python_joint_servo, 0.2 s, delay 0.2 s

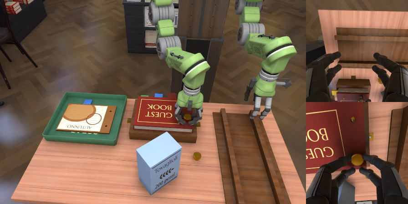R joints -20 -1 44 72 115 154 47, 484 -51 936, 0 0 -100, 4 100 0, 24, tips 18 -20 147, 18 21 146, -18 13 144, -18 -12 144. L joints 1 -33 84 64 65 -153 -114, 434 204 984, 0 -1 -100, 100 4 0, 79, tips 18 48 146, 18 -48 146, -18 -48 147, -18 48 146. Torso joints 773. Base. Camera 1095 -113 1609, -71 -9 -69, -12 99 0
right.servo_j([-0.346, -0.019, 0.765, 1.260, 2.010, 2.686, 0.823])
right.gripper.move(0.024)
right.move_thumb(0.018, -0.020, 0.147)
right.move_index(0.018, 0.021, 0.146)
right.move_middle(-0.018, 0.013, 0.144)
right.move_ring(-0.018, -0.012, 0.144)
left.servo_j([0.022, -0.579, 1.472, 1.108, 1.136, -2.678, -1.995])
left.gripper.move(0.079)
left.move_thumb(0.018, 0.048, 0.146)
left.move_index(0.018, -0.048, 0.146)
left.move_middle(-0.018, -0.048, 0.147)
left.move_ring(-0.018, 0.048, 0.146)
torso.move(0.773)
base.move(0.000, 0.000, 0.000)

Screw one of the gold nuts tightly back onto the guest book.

right.servo_j([-0.321, -0.042, 0.737, 1.328, 1.985, 2.713, 1.648])
right.gripper.move(0.009)
right.move_thumb(0.018, -0.014, 0.145)
right.move_index(0.018, 0.013, 0.144)
left.servo_j([0.021, -0.565, 1.446, 1.123, 1.141, -2.685, -1.989])
left.move_ring(-0.018, 0.049, 0.146)
torso.move(0.776)
